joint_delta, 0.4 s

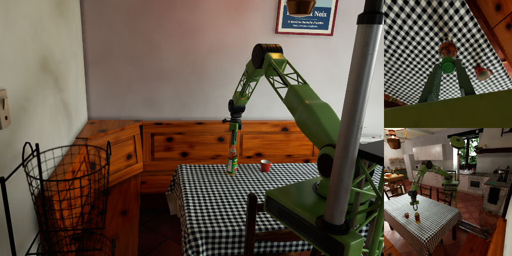R joints 15 59 81 0 39 126, 980 -246 961, 3 -1 -100, 63 -78 2, 30. Torso joints 830. Base. Camera -512 914 1594, 84 -47 -28, -48 -87 3

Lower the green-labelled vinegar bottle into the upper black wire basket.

R501514496506496667490 T498 B500500500
